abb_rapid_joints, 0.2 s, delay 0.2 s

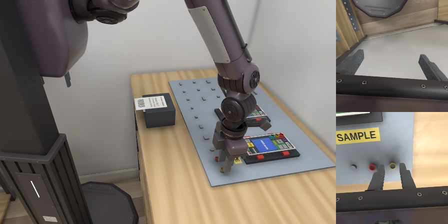R joints 56 144 -128 105 -27 14 -58, -95 -575 44, 0 0 -100, -96 -29 0, 29. L joints -28 -5 -12 133 -31 -109 37, 280 122 51, 0 0 -100, 0 100 0, 110. Torso joints 786. Base. Camera -590 -437 588, 80 6 -60, 9 -100 2
T_ROB_R: MoveAbsJ [55.6,143.8,-128.1,105.2,-27.2,13.8,-57.6], vmax, fine, tool0;
T_ROB_R: g_MoveTo 29.1;
T_ROB_L: MoveAbsJ [-28.0,-4.8,-11.7,133.5,-30.6,-109.1,37.4], vmax, fine, tool0;
T_ROB_L: g_MoveTo 110.0;
Set_torso [785.8];
Set_base [0.0,0.0,0.0];

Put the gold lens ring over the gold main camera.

T_ROB_R: MoveAbsJ [55.0,143.3,-128.9,105.0,-25.9,13.9,-57.3], vmax, fine, tool0;
T_ROB_L: MoveAbsJ [-28.0,-4.9,-11.7,133.6,-30.6,-109.3,37.3], vmax, fine, tool0;
Set_base [-0.1,0.0,0.0];
